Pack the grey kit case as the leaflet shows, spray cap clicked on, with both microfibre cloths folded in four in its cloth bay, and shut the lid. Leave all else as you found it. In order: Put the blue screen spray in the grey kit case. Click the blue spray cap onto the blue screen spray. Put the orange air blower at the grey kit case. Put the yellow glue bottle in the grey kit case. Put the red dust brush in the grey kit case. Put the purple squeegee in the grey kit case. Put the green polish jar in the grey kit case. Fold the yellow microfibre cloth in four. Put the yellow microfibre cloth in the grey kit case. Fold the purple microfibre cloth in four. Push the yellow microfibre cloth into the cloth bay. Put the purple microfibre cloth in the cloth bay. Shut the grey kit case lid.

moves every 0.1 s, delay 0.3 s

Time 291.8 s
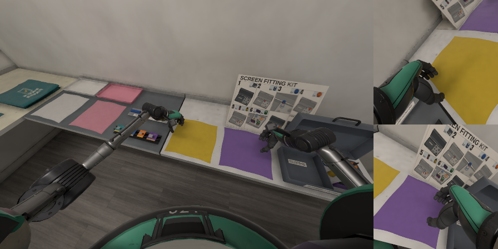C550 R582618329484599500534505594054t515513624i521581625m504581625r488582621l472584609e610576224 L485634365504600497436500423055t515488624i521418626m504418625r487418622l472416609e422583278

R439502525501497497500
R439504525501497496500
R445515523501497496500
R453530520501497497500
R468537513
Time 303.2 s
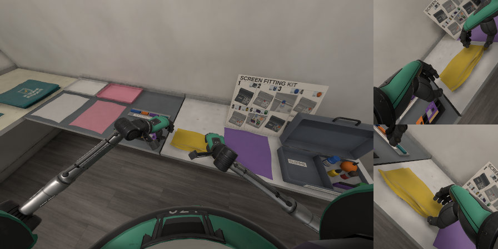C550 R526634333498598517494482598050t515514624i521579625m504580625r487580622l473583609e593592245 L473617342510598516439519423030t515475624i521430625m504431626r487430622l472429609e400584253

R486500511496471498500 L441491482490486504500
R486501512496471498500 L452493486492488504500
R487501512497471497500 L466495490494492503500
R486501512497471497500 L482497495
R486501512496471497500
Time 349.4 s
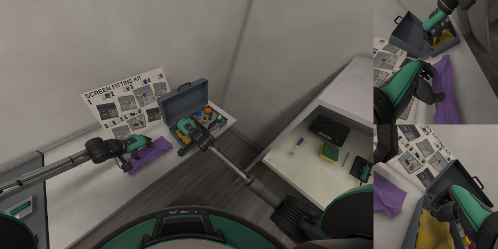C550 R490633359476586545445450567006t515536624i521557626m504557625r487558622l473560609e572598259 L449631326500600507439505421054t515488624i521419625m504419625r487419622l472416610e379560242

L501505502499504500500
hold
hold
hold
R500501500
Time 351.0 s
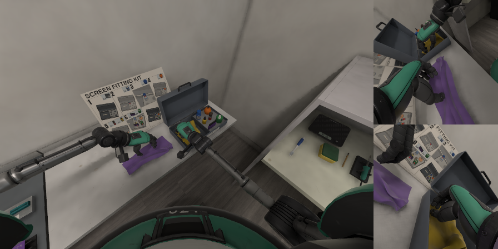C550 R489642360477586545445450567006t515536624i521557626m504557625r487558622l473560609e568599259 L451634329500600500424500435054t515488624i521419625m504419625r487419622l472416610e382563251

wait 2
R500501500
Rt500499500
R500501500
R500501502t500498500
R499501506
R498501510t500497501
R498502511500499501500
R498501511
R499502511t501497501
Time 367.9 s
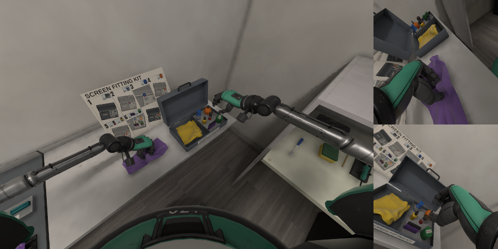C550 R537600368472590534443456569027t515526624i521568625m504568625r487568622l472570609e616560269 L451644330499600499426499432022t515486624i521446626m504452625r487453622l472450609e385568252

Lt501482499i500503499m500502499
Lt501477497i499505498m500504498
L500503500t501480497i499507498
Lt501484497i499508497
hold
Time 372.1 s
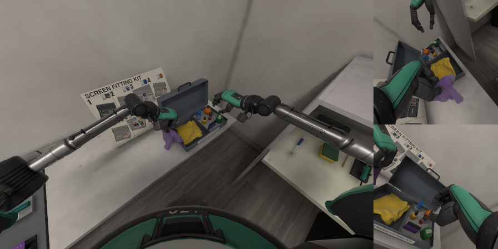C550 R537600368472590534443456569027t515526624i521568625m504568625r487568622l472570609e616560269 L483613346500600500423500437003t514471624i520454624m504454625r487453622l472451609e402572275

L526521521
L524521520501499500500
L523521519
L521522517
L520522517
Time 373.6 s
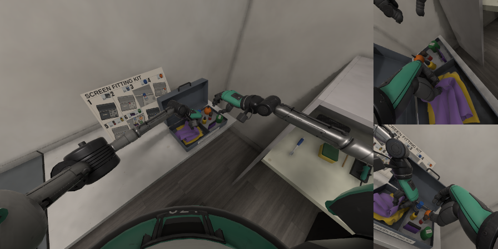C550 R537600368472590534443456569027t515526624i521568625m504568625r487568622l472570609e616560269 L510637369500600500422500437003t514471624i520454624m504454625r487453622l472451609e439576290

Lt501496500i501487501m500489499r500490500l500488501
Lt501498500i500484501m501488500r500487501l500488500
Li500487499m500489501r500491500
Li500494500m500494501l501496499
hold
Lt500501500m500499500r500499500l500498500
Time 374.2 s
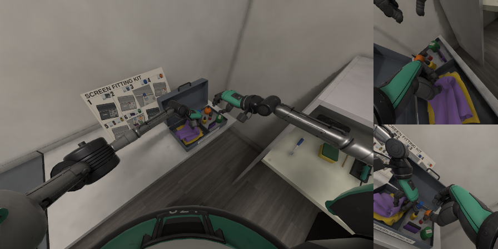C550 R537600368472590534443456569027t515526624i521568625m504568625r487568622l472570609e616560269 L510637369500600501422500437010t515468624i521443625m504443624r487442622l472439610e438576290

L500492500
L500482500l500499500
L497471497e486493504
L492467493e479493502
L489470489
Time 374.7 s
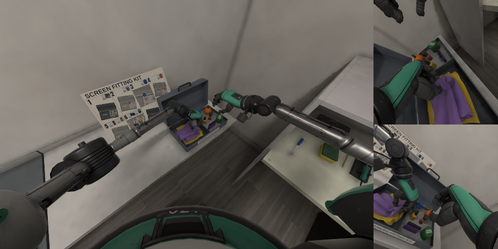C550 R537600368472590534443456569027t515526624i521568625m504568625r487568622l472570609e616560269 L510636369500600500422500437017t515469624i521437625m504437625r487437622l472434609e438576290

L488478488
L491488490
L496495495
hold
hold
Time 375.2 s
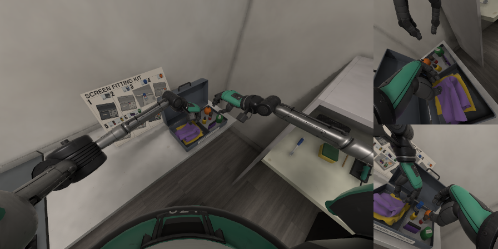C550 R537600368472590534443456569027t515526624i521568625m504568625r487568622l472570609e616560269 L507622365500600501423501437018t515469624i521437625m504437625r487437622l472434609e429573290

hold
L496504496503503500500t500505501i500495500m500496500r500495500l500496500
L492509492507505499500t500510501i500490500m500490500r500490500l500490500
L490514489509506499500t500511500i500489500m500489500r500489500l500489500
L490513488509507499500
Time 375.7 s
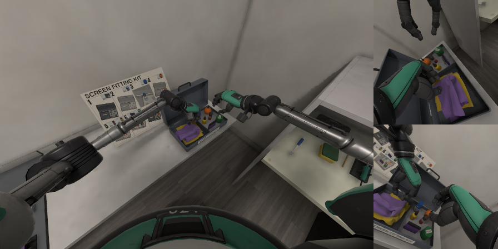C550 R537600368472590534443456569027t515526624i521568625m504568625r487568622l472570609e616560269 L506621364500600501422501437018t515469624i521437625m504437625r487437622l472434609e427573290

L490514488509507499500
L490515489509507499500
L492516493507505500500
L495517496504503500500
L498518498
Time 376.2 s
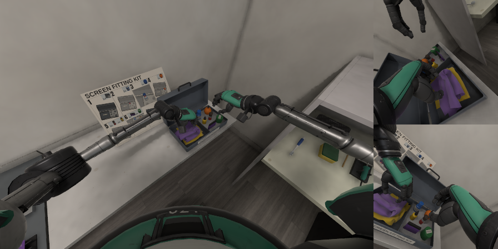C550 R537600368472590534443456569027t515526624i521568625m504568625r487568622l472570609e616560269 L502627359502599515416510446041t515481624i521425625m504425625r487425622l472422609e419577283

L500516499
L502510497
L504504494
L505501491
L506500490
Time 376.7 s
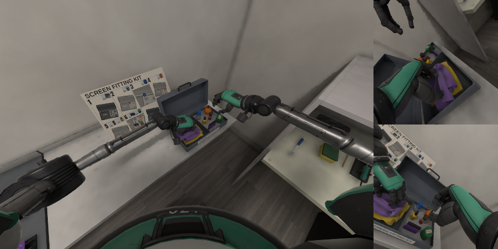C550 R537600368472590534443456569027t515526624i521568625m504568625r487568622l472570609e616560269 L499635358503598521414513452041t515481624i521425625m504425625r487424622l472422609e417580279

L507500489
L507501490
L507501491
L505499493
L503494495
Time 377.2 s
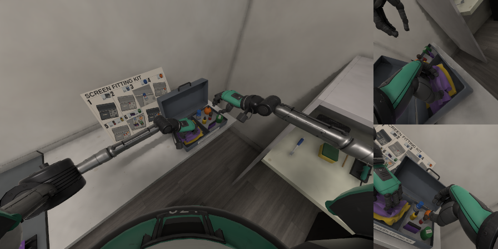C550 R537600368472590534443456569027t515526624i521568625m504568625r487568622l472570609e616560269 L502636353503598521414513451042t515481624i521425625m504425625r487424622l472422609e417582277

L501488498
L500479500
L498472499
L490467491496496500500
L481467482492491500500
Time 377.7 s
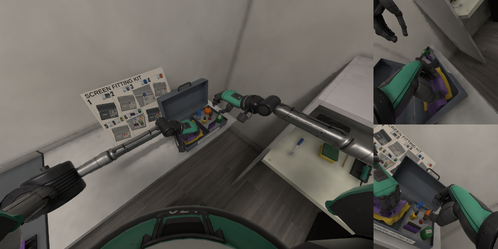C550 R537600368472590534443456569027t515526624i521568625m504568625r487568622l472570609e616560269 L504634350503598521414513451042t515481624i521425625m504425625r487424622l472422609e417582276

L473474474489487501500
R500499499 L469482471487486501500
L471489474487488501500e477492488
L478493480490490501500
L488496489494494501500
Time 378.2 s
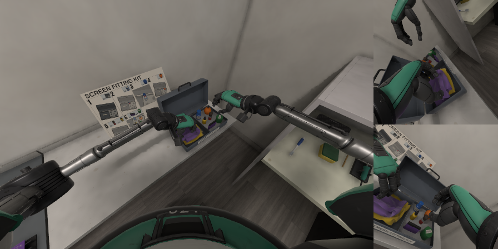C550 R537600368472590534443456569027t515526624i521568625m504568625r487568622l472570609e616560269 L498620344502599513419509442042t515481624i521425625m504425625r487424622l472422609e410579274

hold
L499500499
hold
hold
R491495507497500498500 L490498497501499499500
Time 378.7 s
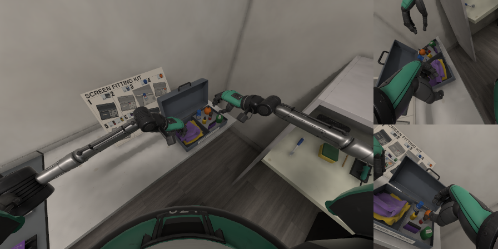C550 R538600368472590534443456569027t515526624i521568625m504568625r487568622l472570609e616560269 L489616335500600500429500430042t515481624i521425625m504425625r487424622l472422609e403577270

R481489514494501495500 L480496493501497499500
R469482523491501493500 L471494491502495498500
R461478528489501491500 L468493490502494498500
R456475531488500490500 L466494489502494498500
R455474532488500489500 L467494489502495498500
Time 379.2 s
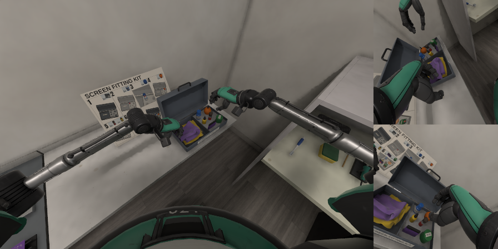C550 R533597371476593529441462571027t515526624i521568625m504568625r487568622l472570609e612562273 L483615333501600501430501428042t515481624i521425625m504425625r487424622l472422609e399576267

R456475532488501489500 L467494490502495498500
R456476532488501490500 L468493490502495499500
R458480534491501492500 L471494490501495499500
R462485535494500494500 L477495491501496499500
R471492530497500496500 L486498495
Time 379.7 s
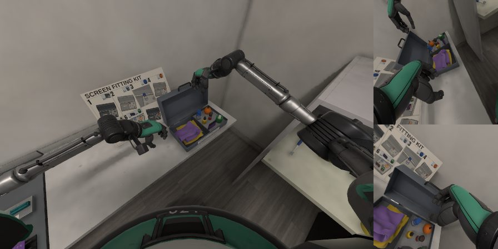C550 R512586386493599508437489577027t515526624i521568625m504568625r487568622l472570609e587559299 L467612328504600505438507422042t515481624i521425625m504425625r487424622l472422609e386567254

R480497523
R491500513
L502499500500500500500
hold
hold
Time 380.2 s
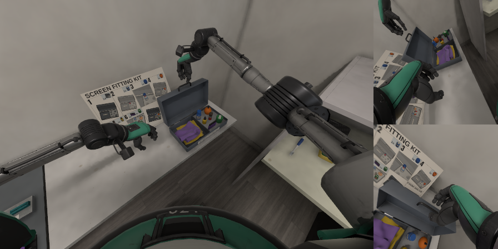C550 R496581400501600498437502577027t515526624i521568625m504568625r487568622l472570609e557545312 L459610325505600507441509419042t515481624i521425625m504425625r487424622l472422609e379558246

hold
R500508501t500501500i500499500r500498500l500498500
R500517501501500501500t500506499i500496499m500498499
R501521501t500501500i500499500m500499500 L500500500
R501518500t500505499i500498499m500498499
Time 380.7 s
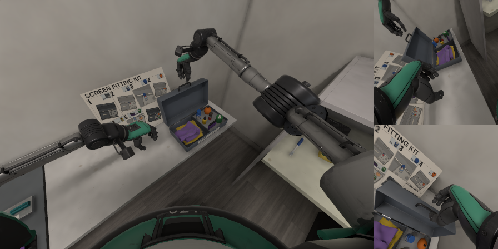C550 R496581401500600500437501577027t515526624i521568625m504568625r487568622l472570609e556544312 L459610325505600507441509419042t515481624i521425625m504425625r487424622l472422609e379558247

R501510500t500499501i500500501m500499501
Rt500501500i500499500m501500500
R500500500t500506499i500496499m500499500
Rt500502500i500497500m500497500r500497500l500497500
Rt500502501i500497501m500496501r500494500l500495500
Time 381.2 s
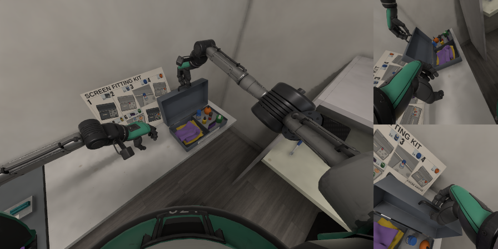C550 R496589401500600500437499577021t515529624i521565625m504566625r487566622l472568609e556548311 L459610325505600507441509419042t515481624i521425625m504425625r487424622l472422609e379558246

Rt500501501i500497501m500496500l500495500
Rt500503500i500495500m500495500r500494500l500495500
Rt500505500i500493500m500494500r500494500l500495500
Ri500494500m500495500r500494500l501495500
Rt500504500i500498499m500494500r500494500l501495500
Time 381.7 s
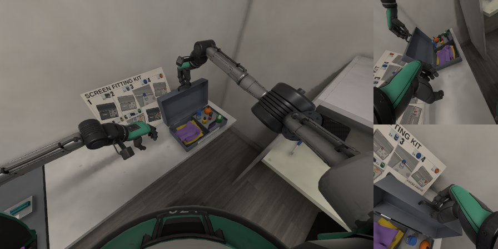C550 R496589401500600500437499577013t515533624i521560626m504562625r487560622l472563609e556548311 L459610325505600507441509419042t515481624i521425625m504425625r487424622l472422609e379558246

Rt500500499i500500499m500494500r501499499l500495500
Rt500504499i500496499m500499499r501498499l500494500
Rt501510497i499493498m500499498r501497499
Rt501514496i499491498m500498498r500499499
Rt501515495i499491497m500497498r500498499
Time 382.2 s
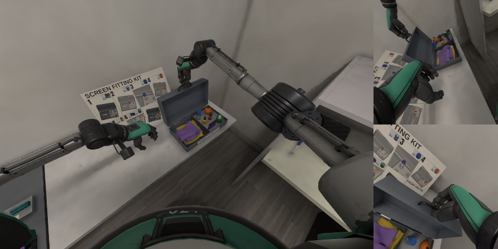C550 R496589401500600501437499577006t515535625i521556625m504555627r487555622l472555609e556548311 L459610325505600507441509419042t515481624i521425625m504425625r487424622l472422609e379558246

Rl500499500
Rr500498499
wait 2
R508497490502500502500
R517495478505500504500e548520489
R528496466508500506500e567527479
R533499459509500508500e570527469
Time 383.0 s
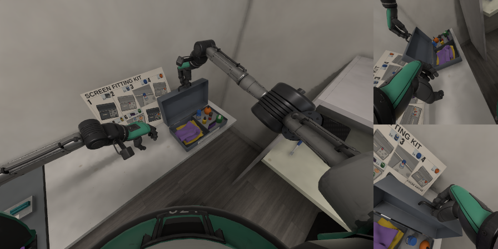C550 R496589401500600500437499577003t515537624i521554626m504556625r487555622l472550609e556548311 L459610325505600507441509419042t515481624i521425625m504425625r487424622l472422609e379558246

R535504456510500509500
R535509457510500509500
R533516459510500509500
R532521460510499509500r500499500
R531526462510499509500
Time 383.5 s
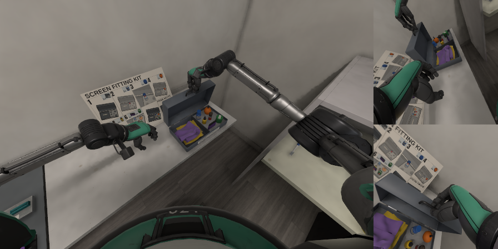C550 R509588386489598515438482576003t515537624i521554626m504555625r487555621l472550609e585560300 L459610325505600507441509419042t515481624i521425625m504425625r487424622l472422609e379558247

R529531464510499509500
R526535467510500509500
R524539470510500509500
R521543474510499509500
R518546477510499509500
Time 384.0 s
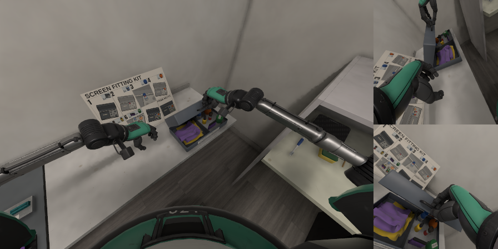C550 R524598367474591533442458570003t515536625i521554626m504555624r487555621l472550609e610566274 L459610325505600507441509419042t515481624i521425625m504425625r487424622l472422609e379558246

R514547481510500509500m500499500
R511546485509500508500
R507537490507500506500
R504526494505500504500
R502516497
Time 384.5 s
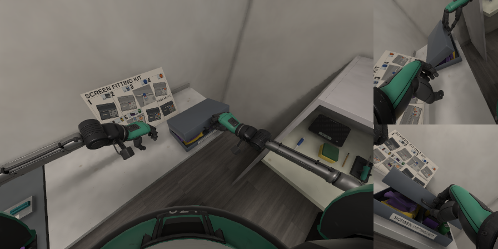C550 R534620355460578548451438561003t515536625i521554626m504555625r487555622l472550609e614572254 L459610325505600507441509419042t515481624i521425625m504425625r487424622l472422609e379558246

R501510498501500501500
R500506498i500489496m500497499
R500506499
Rt501511496m501495498
hold
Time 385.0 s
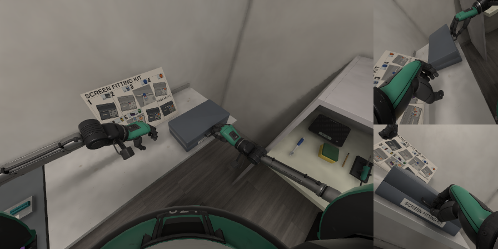C550 R536632352455570555456429555003t515538624i521556626m504557625r487556622l472550609e610578251 L459610325505600507441509419042t515481624i521425625m504425625r487424622l472422609e379558246

hold
R500500500500500500500
hold
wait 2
R500500500500500500500
hold
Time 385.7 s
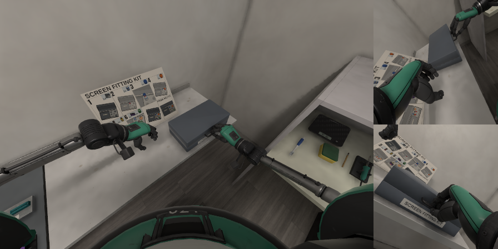C550 R536632353455570556456428554003t515537624i522555626m504556625r487556622l472550609e609578251 L459610325505600507441509419042t515481624i521425625m504425625r487424622l472422609e379558246

R500500500
Ri498488495m500497499
hold
Rt500506498i499494498m500499499r500499500
Rt500501500i501500500m500500499r500501500
Rt500499500i501501500m500501500l500501500
Rt500499500i500502500m500502500r500502500l500502500
Rt500498500i500502500m500502500r500502500l500503500
Rt500497500i500502500m500503500r500503500l500504500
Rt500493500i500509499m500506500r500508500l500510500
R500499500t500495500i499507499l500513500
Ri499504499
hold
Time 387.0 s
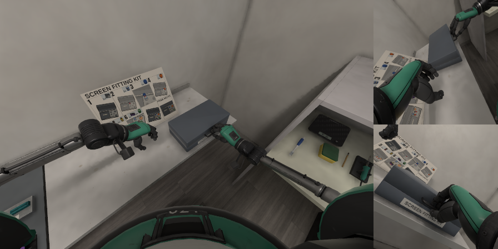C550 R536632353455570556456428554010t515534625i523558626m504559625r487558622l472554609e609578251 L459610325505600507441509419042t515481624i521425625m504425625r487424622l472422609e379558246

R502497497499500500500t500496500i499504500m500507501r501504500l500506500
R507492490498500499500t500490500i499510500m500513500r501509500l500510500
R513483482m500513500l500509500
R519471475i500505500m500506500
R522462473m500501500
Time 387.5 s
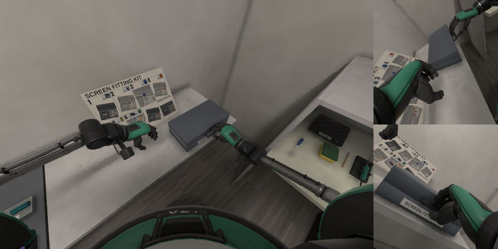C550 R536631352455570556456428554022t515528624i521566625m504565625r487566622l472568609e610578251 L459610325505600507441509419042t515481624i521425625m504425625r487424622l472422609e379558246

R522459473m500498500
R518463477
R512472482
R507482489
hold
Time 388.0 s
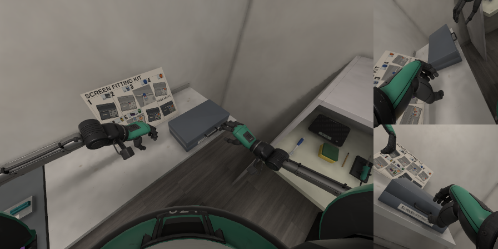C550 R546617341456571555455430555040t515519624i521574625m504575625r488574622l472576609e620564240 L459610325505600507441509419042t515481624i521425625m504425625r487424622l472422609e379558247

hold
hold
hold
hold
hold
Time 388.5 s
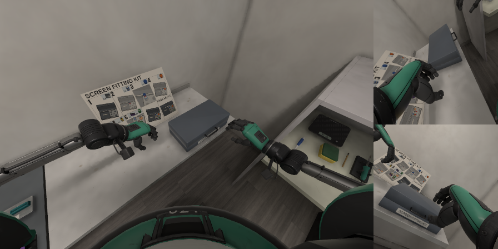C550 R549608336456571555455430555040t515519624i521574625m504574625r488574622l472576609e624555235 L459610325505600507441509419042t515481624i521425625m504425625r487424622l472422609e379558246

hold
hold
hold
hold
hold
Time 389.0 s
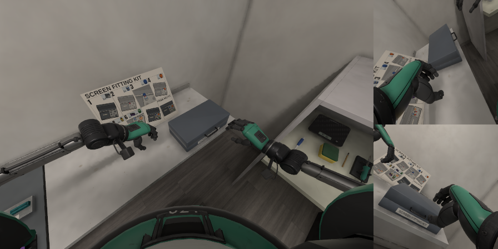C550 R549608336456571555455429555040t515519624i521574625m504574625r488574622l472576609e624555235 L459610325505600507441509419042t515481624i521425625m504425625r487424622l472422609e379558247

hold
hold
hold
hold
hold
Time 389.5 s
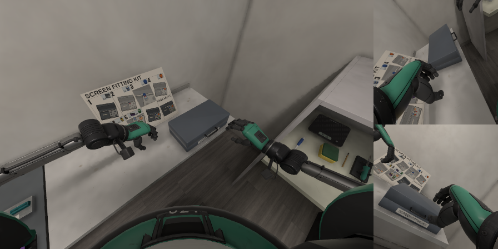C550 R549608336456571555455429555040t515519624i521574625m504574625r488574622l472576609e624555235 L459610325505600507441509419042t515481624i521425625m504425625r487424622l472422609e379558246

done
